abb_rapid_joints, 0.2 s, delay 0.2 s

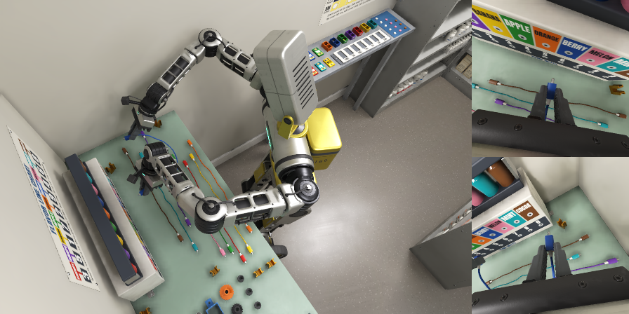R joints 107 42 -110 92 -97 43 -136, 606 -149 222, 59 30 -75, 27 -95 -17, 14. L joints 100 13 -102 76 -103 85 -85, 567 72 184, 35 22 -91, 52 -86 -1, 14. Torso joints 457. Base. Camera 349 559 1277, -11 -47 -88, -99 14 5
T_ROB_R: MoveAbsJ [106.5,42.0,-110.2,92.0,-96.8,42.8,-136.0], vmax, fine, tool0;
T_ROB_R: g_MoveTo 14.0;
T_ROB_L: MoveAbsJ [99.5,12.9,-101.8,76.1,-103.0,85.0,-84.8], vmax, fine, tool0;
T_ROB_L: g_MoveTo 13.9;
Set_torso [456.7];
Set_base [0.0,0.0,0.0];

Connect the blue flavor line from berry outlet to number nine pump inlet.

T_ROB_R: MoveAbsJ [106.5,42.0,-110.2,92.0,-96.7,42.8,-136.0], vmax, fine, tool0;
T_ROB_R: g_MoveTo 0.1;
T_ROB_L: MoveAbsJ [94.7,9.9,-102.7,63.6,-104.9,77.2,-96.8], vmax, fine, tool0;
T_ROB_L: g_MoveTo 0.0;
Set_base [-0.1,0.0,0.0];
